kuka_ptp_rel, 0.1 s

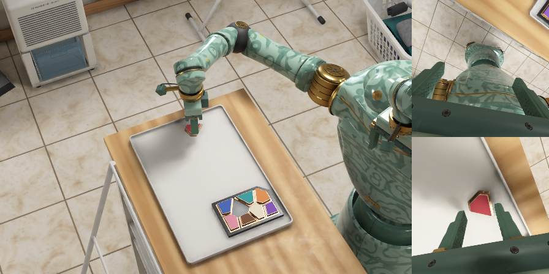R joints 127 81 -88 105 -135 140 7, 463 -453 42, 0 1 -100, -57 -82 0, 46. L joints 165 29 -81 96 -95 151 -158, 329 114 300, 0 0 -100, 0 -100 0, 110. Torso joints 152. Camera 1222 577 1530, -39 -50 -77, -76 65 -4

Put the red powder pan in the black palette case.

R: PTP_REL {A1 -0.86, A2 0.38, A3 0.14, A4 0.58, A5 0.65, A6 -1.28, A7 1.03}
